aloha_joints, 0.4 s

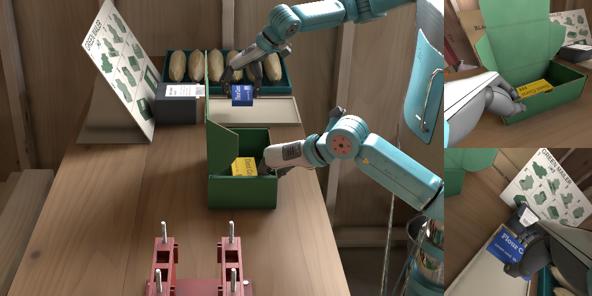R joints 33 58 -39 108 37 -64 43, 499 -336 73, 0 0 -100, 100 -4 0, 51, tips 15 15 124, 21 81 125, 4 82 125. L joints 6 13 -22 120 17 -64 41, 442 68 64, 9 -54 -84, -100 -5 -7, 0, tips 14 -41 124, 17 -53 125, 4 -53 125. Torso joints 354. Base. Camera 565 1239 772, -1 -88 -48, -100 1 0
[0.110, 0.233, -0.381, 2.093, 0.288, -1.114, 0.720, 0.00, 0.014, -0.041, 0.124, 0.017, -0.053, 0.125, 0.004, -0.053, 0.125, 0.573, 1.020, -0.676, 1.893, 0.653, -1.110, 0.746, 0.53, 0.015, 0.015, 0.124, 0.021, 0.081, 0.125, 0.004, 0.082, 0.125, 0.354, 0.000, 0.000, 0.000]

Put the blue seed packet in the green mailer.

[0.110, 0.234, -0.380, 2.091, 0.288, -1.114, 0.719, 0.00, 0.015, -0.066, 0.113, 0.020, -0.036, 0.117, 0.005, -0.043, 0.119, 0.689, 0.826, -0.743, 2.035, 0.538, -1.397, 0.852, 0.38, 0.016, 0.028, 0.122, 0.021, 0.072, 0.124, 0.004, 0.076, 0.124, 0.354, 0.000, 0.000, 0.000]
